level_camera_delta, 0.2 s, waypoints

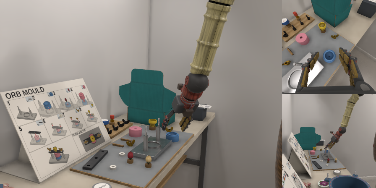R 155 362 1192, -19 79 59, 95 0 32, 76. Camera 1259, 1 19 98, 100 -4 0

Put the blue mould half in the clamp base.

R500512501
